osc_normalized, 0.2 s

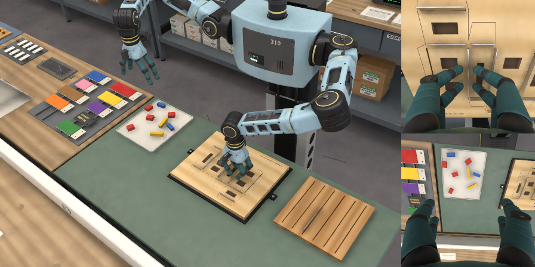R 379 -378 295, 0 0 -100, 0 100 0, 112, tips 19 -66 131, 19 66 131, -19 66 131, -19 -66 131. L 411 44 38, -1 0 -100, -9 -100 0, 16, tips 18 16 131, 19 -16 131, -19 -16 131, -19 16 131. Base. Camera 1202 594 1124, -55 -48 -68, -58 81 -10

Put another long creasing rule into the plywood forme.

[0.000, 0.000, 0.000, 0.000, 0.000, 0.000, -1.00, 0.000, 0.000, 0.000, 0.000, 0.000, 0.000, 0.000, 0.000, 0.000, 0.000, 0.000, 0.000, 0.000, -0.011, 0.064, -0.005, -0.018, 0.013, 0.70, 0.000, 0.000, 0.000, 0.000, 0.000, 0.000, 0.000, 0.000, 0.000, 0.000, 0.000, 0.000, 0.000, 0.000, 0.000]
